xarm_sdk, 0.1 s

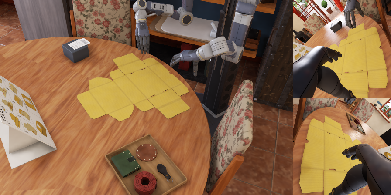R 417 -160 112, 7 16 -98, 42 89 18, 96, tips 15 -12 123, 21 106 124, 4 106 125, -13 107 122, -28 104 102. L 418 191 189, 7 -15 -99, -41 89 -17, 96, tips 15 12 123, 21 -106 124, 4 -106 125, -13 -107 122, -28 -104 102. Base. Camera 1202 1028 1038, -41 -61 -68, -84 54 2
right.set_servo_cartesian([417.5, -160.2, 112.2, 169.9, -0.2, 155.0])
right.set_gripper_position(850)
right.move_thumb(14.9, -12.0, 123.1)
right.move_index(21.1, 105.6, 124.2)
right.move_middle(3.9, 106.3, 125.3)
right.move_ring(-12.5, 106.7, 121.6)
right.move_little(-28.2, 104.4, 102.2)
left.set_servo_cartesian([417.7, 190.8, 188.9, -170.4, 0.0, -155.2])
left.set_gripper_position(850)
left.move_thumb(15.0, 12.0, 123.1)
left.move_index(21.1, -105.7, 124.2)
left.move_middle(4.0, -106.2, 125.3)
left.move_ring(-12.5, -106.9, 121.5)
left.move_little(-28.1, -104.4, 102.2)
base.move(0.0, 0.0, 0.0)

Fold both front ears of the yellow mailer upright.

right.set_servo_cartesian([414.9, -158.3, 113.8, 170.0, 0.0, 155.0])
left.set_servo_cartesian([415.0, 193.1, 189.7, -170.1, 0.0, -155.1])
base.move(13.4, -17.9, -0.4)
